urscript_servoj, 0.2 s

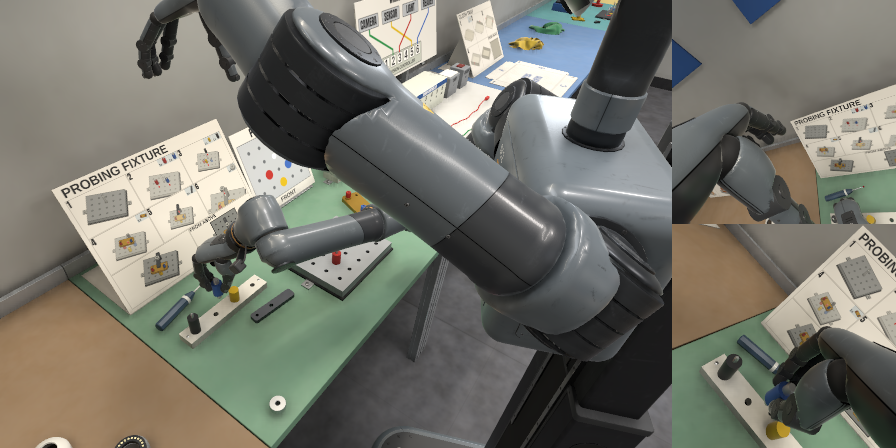R joints 27 13 -42 92 -3 -79 56, 603 -40 100, 1 0 -100, 99 -11 1, 13, tips 16 31 123, 25 62 125, 6 61 124, -13 40 61. L joints 120 34 -80 61 -91 83 -126, 601 -82 532, 0 0 -100, -100 0 0, 96, tips 17 13 122, 29 -106 123, 6 -107 125, -18 -107 121. Torso joints 744. Base. Camera 254 535 783, 14 -77 -63, -97 -22 4
servoj([0.4695, 0.2333, -0.7273, 1.6019, -0.0464, -1.3868, 0.9854]) # right
rq_move(220) # right
set_thumb([0.016, 0.031, 0.123]) # right
set_index([0.025, 0.062, 0.125]) # right
set_middle([0.006, 0.061, 0.124]) # right
set_ring([-0.013, 0.040, 0.061]) # right
servoj([2.0924, 0.5986, -1.3952, 1.0718, -1.5815, 1.4560, -2.2073]) # left
rq_move(0) # left
set_thumb([0.017, 0.013, 0.122]) # left
set_index([0.029, -0.106, 0.123]) # left
set_middle([0.006, -0.107, 0.125]) # left
set_ring([-0.018, -0.107, 0.121]) # left
set_torso([0.744])
set_base([0.000, 0.000, 0.0000])

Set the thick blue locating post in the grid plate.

servoj([0.3355, 0.3391, -0.7053, 1.8150, -0.0628, -1.4406, 0.9794]) # right
rq_move(255) # right
set_thumb([0.020, 0.054, 0.115]) # right
set_index([0.024, 0.048, 0.120]) # right
set_middle([0.006, 0.051, 0.120]) # right
set_ring([-0.013, 0.041, 0.058]) # right
servoj([2.0926, 0.5979, -1.3959, 1.0746, -1.5826, 1.4556, -2.2041]) # left
set_torso([0.745])
set_base([0.000, 0.000, -0.0005])
